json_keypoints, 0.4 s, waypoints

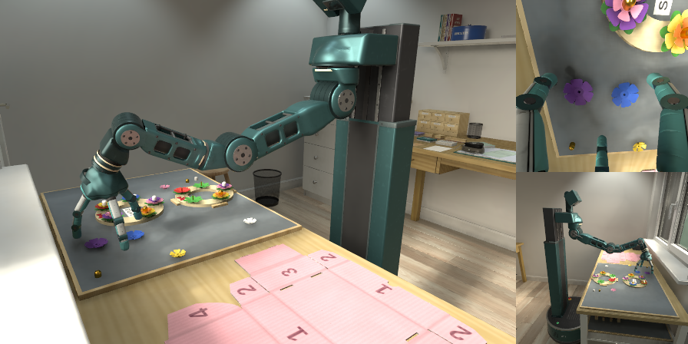R 697 -95 48, -7 -3 -100, -86 51 5, 148, tips 0 -82 153, 71 41 153, -71 41 153. Base. Camera 892 741 416, -57 -77 -28, -81 59 0
{"arm": {"points": [706.0, -91.1, 167.7, 769.1, -137.5, 44.2, 625.1, -52.4, 52.1], "thumb": [0.0, -82.0, 152.9], "index": [71.1, 41.0, 153.0], "middle": [-71.2, 41.1, 152.7]}, "base": [0.0, 0.0, 0.000]}

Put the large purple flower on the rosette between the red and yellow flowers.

{"arm": {"points": [736.7, -106.8, 170.9, 797.0, -137.1, 50.4, 675.2, -75.1, 51.4], "thumb": [0.0, -67.7, 152.0], "index": [55.7, 32.4, 152.2], "middle": [-55.3, 32.1, 151.9]}}
